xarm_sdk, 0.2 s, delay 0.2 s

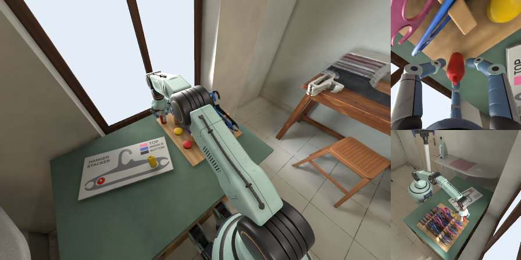R 671 -64 64, 7 -1 -100, -30 95 -3, 45, tips 0 -31 146, 27 15 146, -27 15 147. Base. Camera 40 163 668, 52 -40 -75, -61 -80 0
arm.set_servo_cartesian([671.0, -63.9, 64.2, -178.4, 4.0, -162.3])
arm.set_gripper_position(272)
arm.move_thumb(0.0, -30.6, 146.3)
arm.move_index(26.7, 15.1, 146.5)
arm.move_middle(-26.6, 15.5, 146.5)
base.move(0.0, 0.0, 0.0)

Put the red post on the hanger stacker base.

arm.set_servo_cartesian([671.1, -63.5, 63.5, -178.4, 4.1, -162.3])
arm.set_gripper_position(223)
arm.move_thumb(0.0, -26.6, 146.3)
arm.move_index(22.7, 13.1, 146.5)
arm.move_middle(-22.6, 12.5, 146.5)
